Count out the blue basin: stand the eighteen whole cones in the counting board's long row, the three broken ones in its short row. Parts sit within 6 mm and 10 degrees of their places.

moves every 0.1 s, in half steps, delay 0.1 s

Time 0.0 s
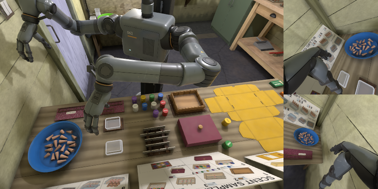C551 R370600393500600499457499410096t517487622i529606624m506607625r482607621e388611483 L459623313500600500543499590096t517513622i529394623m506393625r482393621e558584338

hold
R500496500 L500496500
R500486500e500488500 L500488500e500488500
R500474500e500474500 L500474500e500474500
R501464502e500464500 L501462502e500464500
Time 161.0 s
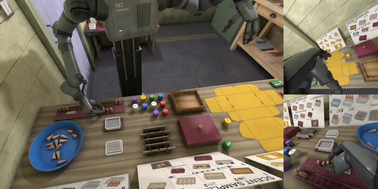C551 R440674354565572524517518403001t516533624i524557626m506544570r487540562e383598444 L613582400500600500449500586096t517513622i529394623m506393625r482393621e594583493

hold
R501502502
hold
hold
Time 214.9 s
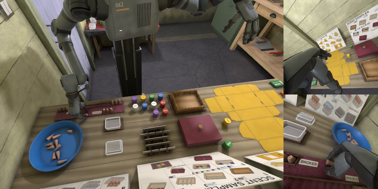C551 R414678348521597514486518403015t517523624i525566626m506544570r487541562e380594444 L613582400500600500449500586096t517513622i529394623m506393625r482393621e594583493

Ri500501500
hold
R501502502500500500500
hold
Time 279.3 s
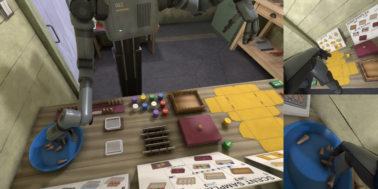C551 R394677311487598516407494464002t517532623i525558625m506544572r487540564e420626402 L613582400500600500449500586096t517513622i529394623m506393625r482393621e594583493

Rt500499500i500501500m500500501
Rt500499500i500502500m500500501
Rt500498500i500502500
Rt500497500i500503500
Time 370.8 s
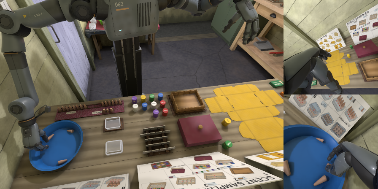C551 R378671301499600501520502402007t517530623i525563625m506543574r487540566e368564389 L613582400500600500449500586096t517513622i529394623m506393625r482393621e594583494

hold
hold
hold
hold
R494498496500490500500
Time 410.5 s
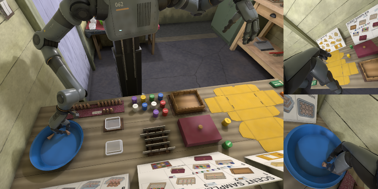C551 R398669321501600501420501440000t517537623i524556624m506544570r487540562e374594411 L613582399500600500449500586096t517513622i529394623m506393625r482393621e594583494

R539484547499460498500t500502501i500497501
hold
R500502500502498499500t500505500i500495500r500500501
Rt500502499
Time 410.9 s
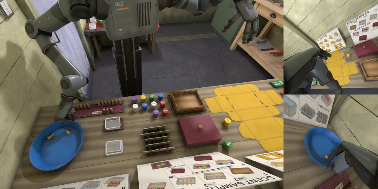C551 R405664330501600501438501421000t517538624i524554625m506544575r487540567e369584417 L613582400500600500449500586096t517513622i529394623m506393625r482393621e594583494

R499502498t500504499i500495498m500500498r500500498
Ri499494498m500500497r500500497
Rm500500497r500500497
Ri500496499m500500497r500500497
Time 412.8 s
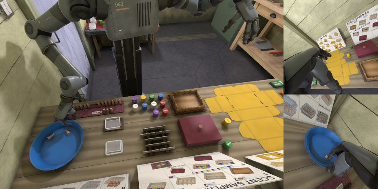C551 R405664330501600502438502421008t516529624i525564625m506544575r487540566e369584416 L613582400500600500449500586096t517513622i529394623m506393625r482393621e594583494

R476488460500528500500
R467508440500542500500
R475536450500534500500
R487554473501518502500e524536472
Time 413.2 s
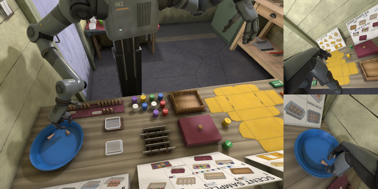C551 R400662322501600501424502435008t516529624i525564625m506544575r487540566e371589411 L613582400500600500449500586096t517513622i529394623m506393625r482393621e594583494

R495548491499508503500
R498530501
R499516503
hold
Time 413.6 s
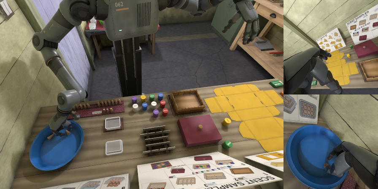C551 R398672318501600501418501442008t516529624i525564625m506544575r487540566e376595408 L613582400500600500449500586096t517513622i529394623m506393625r482393621e594583494

hold
hold
hold
hold
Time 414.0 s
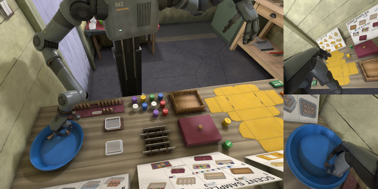C551 R398673318501600501419501442008t516529624i525564625m506544575r487540566e376596408 L613582400500600500449500586096t517513622i529394623m506393625r482393621e594583494

R500500500
R500512500
R502524499
R502524499501500497500
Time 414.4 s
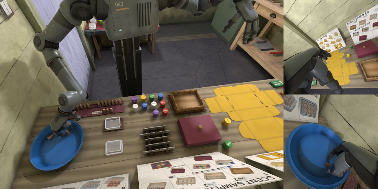C551 R398675319500600501419501442008t516529624i525564625m506544575r487540566e376596408 L613582400500600500449500586096t517513622i529394623m506393625r482393621e594583494

R500514500
R498504501500500500500
hold
hold
R501502502
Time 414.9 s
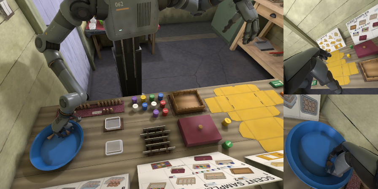C551 R398677318501600501419502442008t516529624i525564625m506544575r487540566e377598407 L613582400500600500449500586096t517513622i529394623m506393625r482393621e594583494

R501504502499500503500
hold
R500502500
hold
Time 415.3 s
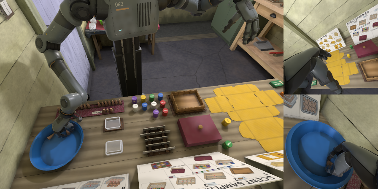C551 R398678319500600501419501442008t516529624i525564625m506544575r487540566e377598407 L613582400500600500449500586096t517513622i529394623m506393625r482393621e594583494

hold
Rt501504500i500497500
Rt501506500i500495500
hold
Rt500501500i500498500
Rt500503499i500496499m500500499r500500499
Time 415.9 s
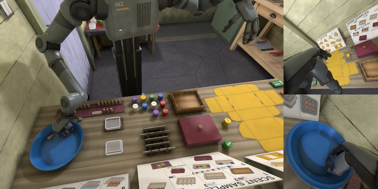C551 R398678319500600501419501442004t517532624i525562625m506544575r487540566e377598407 L613582400500600500449500586096t517513622i529394623m506393625r482393621e594583494

Rm500500497r500500498
Rt501505499i500494499r500500497
Rt501505499m500500497
Rm500500498r500501498
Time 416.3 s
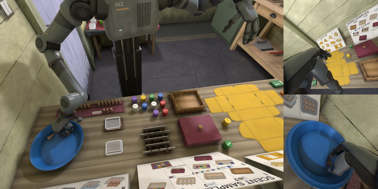C551 R398678319500600501419500442004t516532624i525562625m506544572r487540565e377598407 L613582400500600500449500586096t517513622i529394623m506393625r482393621e594583494

R500500500i500495498
R500496500
R500490500
R500476500
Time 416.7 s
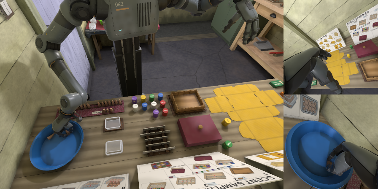C551 R398677319500600501419501442004t516533624i525561625m506544570r487541563e377598408 L613582400500600500449500586096t517513622i529394623m506393625r482393621e594583494

R501462504500496500500
R514446520500484500500
R529440542500466500500
R547460568499446498500e459426543
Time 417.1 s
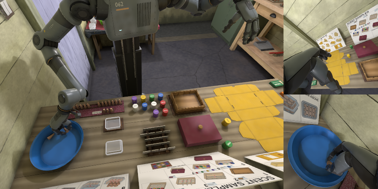C551 R400669320500600501422501438004t516533624i525561625m506544570r487541563e374594410 L613582400500600500449500586096t517513622i529394623m506393625r482393621e594583494

R564484585499430498500e462420546
R572502593502424499500e473430540
R570518589502426499500e480444533
R554542569499442498500e495480521
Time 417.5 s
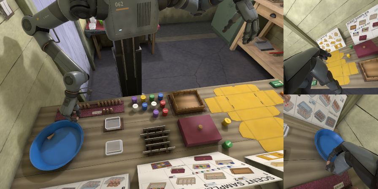C551 R413664338499600501460501408004t516533624i525561625m506544570r487541563e366578420 L613582400500600500449500586096t517513622i529394623m506393625r482393621e594583494

R534558545499462498500
R517554523501480497500
R507538508
R503520501
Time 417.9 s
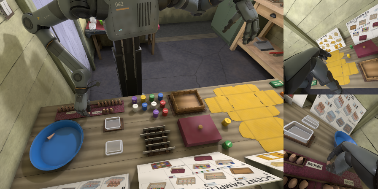C551 R421674349499600502490501400004t516533624i525561625m506544570r487541563e367578423 L613582400500600500449500586096t517513622i529394623m506393625r482393621e594583494

R500508500
hold
hold
Rt501504499i500497499
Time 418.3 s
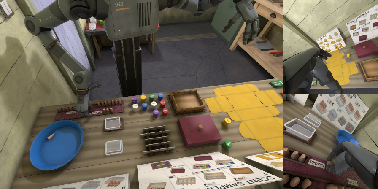C551 R421677349500600502491502400003t516533624i525561625m506544570r487541563e368580423 L613582400500600500449500586096t517513622i529394623m506393625r482393621e594583494

Rt500501500i500499500
Rt500499500i500501500
Rt500498500i500501500
Rt500498500i500502500
Rt500497500i500502500
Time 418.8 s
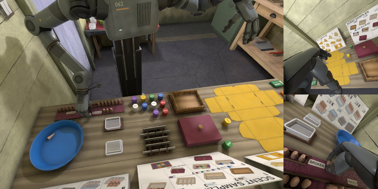C551 R421677349500600502491502400006t516531624i525563625m506544570r487541563e368580423 L613582400500600500449500586096t517513622i529394623m506393625r482393621e594583494

Rt500497500i500502500
Ri500501500m500500502r500500502
Rt501499500m500500503r500499503
Rm500500504r500499503
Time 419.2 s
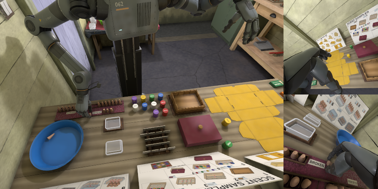C551 R421677349500600502491502400010t516528624i525565625m506544571r487541563e368580423 L613582400500600500449500586096t517513622i529394623m506393625r482393621e594583494

Rt501501500
Rr500500501
Rr500500501
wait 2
R490502497511504479500
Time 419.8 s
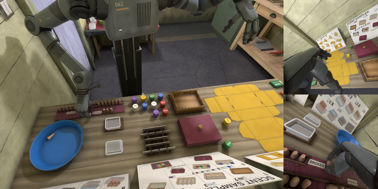C551 R421677349500600502491502400009t517529624i525565625m506544575r487540566e368580423 L613582400500600500449500586096t517513622i529394623m506393625r482393621e594583494

R481504494520508456500
R478506493522512447500
R479506495523512448500
R483504496517510459500
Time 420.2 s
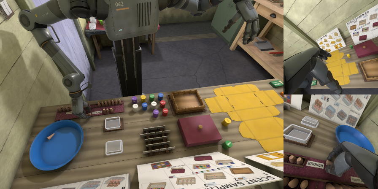C551 R419678348527596513488516402009t517529624i525565625m506544575r487540567e365573421 L613582400500600500449500586096t517513622i529394623m506393625r482393621e594583494

R490502495511508472500
R496502500506504487500
hold
hold
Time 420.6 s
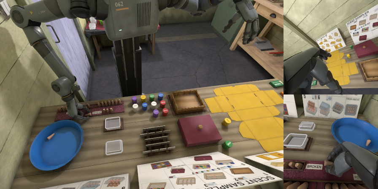C551 R417678348548586519487528405009t517529624i525565625m506544575r487540567e364568416 L613582400500600500449500586096t517513622i529394623m506393625r482393621e594583494

R500500500
hold
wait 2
R502504499500498500500
R501508497
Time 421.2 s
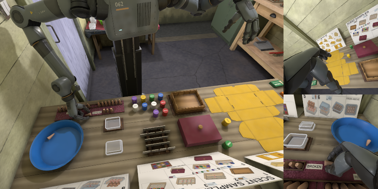C551 R417678348548586519487528405009t517529624i525565625m506544575r487540567e364568416 L613582400500600500449500586096t517513622i529394623m506393625r482393621e594583494

R500510496500496500500
R501500502500500500500
Rt499502499
hold
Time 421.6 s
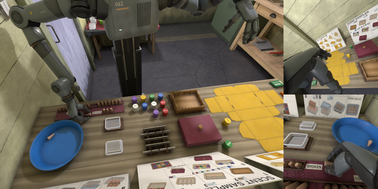C551 R417678347547586520489528405010t517528624i525564625m506544575r487540567e364568415 L613582400500600500449500586096t517513622i529394623m506393625r482393621e594583494

R500500500
hold
hold
R500498496t500505500i499494500
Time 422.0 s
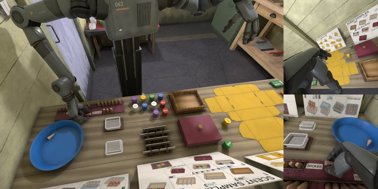C551 R418678348548586520488528405009t517528623i525564625m506544575r487540567e364568416 L613582400500600500449500586096t517513622i529394623m506393625r482393621e594583494

R500496494500498500500
Ri499493499
Rt500504500i499493499
R502500499t500501500i500497499
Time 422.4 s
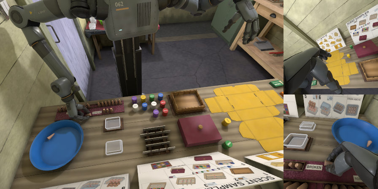C551 R417678347547586520489528405003t517532624i525559625m506544575r487540567e364568414 L613582400500600500449500586096t517513622i529394623m506393625r482393621e594583494

Rt501503499i500497499m500500498r500500498
Rm500500497r500500497
R500496500t501506499i500496499
R500492500m500500497r500501498
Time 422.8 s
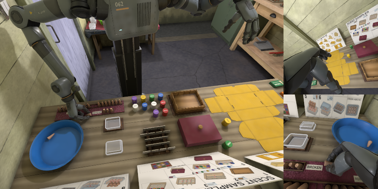C551 R418678347547586520489528405002t516532624i524558625m506544573r487540565e364568414 L613582400500600500449500586096t517513622i529394623m506393625r482393621e594583494

R498478501
R500462504500498504500
R506450521493494522500
R512446536488488543500
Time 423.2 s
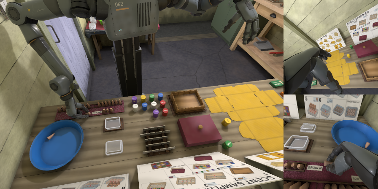C551 R418673347546586520489528405001t516533624i524558625m506544570r487541563e363563415 L613582400501600500449500586096t517513622i529394623m506393625r482393621e594583494

R515458546482484560500e500490528
R520476548478480571500
R519490544475482574500
R517496539474482572500
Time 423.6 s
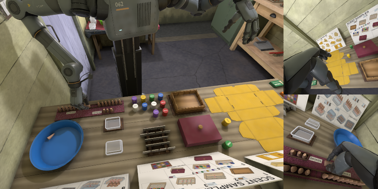C551 R420665356505599511492512401001t516533624i524558625m506544570r487541563e363561421 L613582400500600500449500586096t517513622i529394623m506393625r482393621e594583494

R517500534474484572500
R516504530472486573500
R515510522469486572500
R514516514469486570500
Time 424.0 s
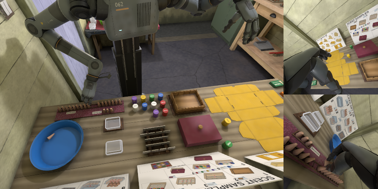C551 R421665363451587488504489401001t516533624i524558625m506544570r487541563e369585424 L612582400501600500449500586096t517513622i529394623m506393625r482393621e594583494

R509528507470488563500
R508538503473492553500
R505538502483496534500
R501532502494498513500
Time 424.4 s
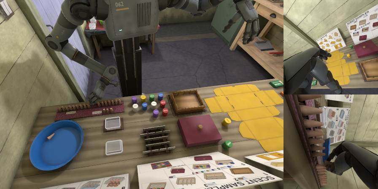C551 R423669364420550466523473406001t516533624i524558625m506544570r487541563e383604424 L613582400500600500449500586096t517513622i529394623m506393625r482393621e594583494

R498520501499498503500
R500506500500500500500
R500500500
hold
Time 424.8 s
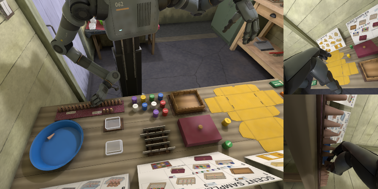C551 R423673365417543464525472408001t516533624i524558625m506544570r487541563e386608423 L613582400500600500449500586096t517513622i529394623m506393625r482393621e594583494

hold
hold
R500506500497500499500
R500514500497498497500
R500516500
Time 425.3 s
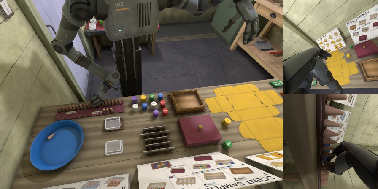C551 R423673364417543464525471408001t516533624i524558625m506544570r487541563e386608423 L613582400500600500449500586096t517513622i529394623m506393625r482393621e594583494

R500514500
hold
hold
hold
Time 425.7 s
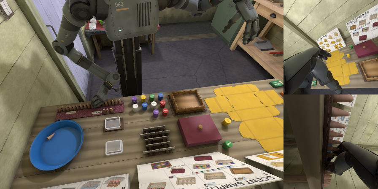C551 R423676364418544463526470408001t516533624i524558625m506544570r487541563e387609423 L613582400500600500449500586096t517513622i529394623m506393625r482393621e594583494

Rt501502499i500497499
Rt499500500i500499500
Rt500499500i500501500
Rt500498500i500502500
Ri500503500
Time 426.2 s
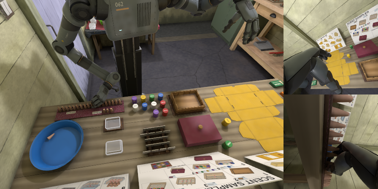C551 R423676364418544463525470408003t515532624i525559625m506544570r487541563e387609423 L613582400500600500449500586096t517513622i529394623m506393625r482393621e594583494

Rt500497500i500503500
Rt501496500i501505500m500500502r500500501
Rt501497500m500500503r500499502
Rt501499500i500502500m500500504r500499503
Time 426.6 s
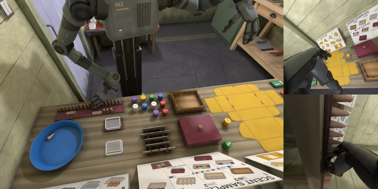C551 R423676365418544463525470408008t516529624i525563625m506544571r487541563e387608423 L613582400500600500449500586096t517513622i529394623m506393625r482393621e594583494

hold
Rm500500502
Rr500500501
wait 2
R500486500e493494494
R500470500
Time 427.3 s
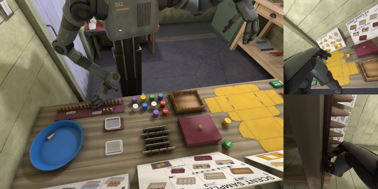C551 R423676365418544463525470408009t517528624i525564625m506544575r487540567e387608423 L613582400500600500449500586096t517513622i529394623m506393625r482393621e594583494

R499460498e487486511
R496458495499504498500e490486525
R480454476502522489500e493490522
R463452452507542478500e500498511
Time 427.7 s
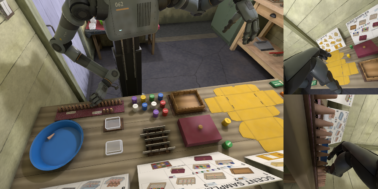C551 R423668364418545464524470408009t517528624i525564625m506544575r487540567e384606425 L613582400500600500449500586096t517513622i529394623m506393625r482393621e594583494

R452464435508558469500e513512501
R446478426505566464500
R442490421500568460500
R439494425496568461500
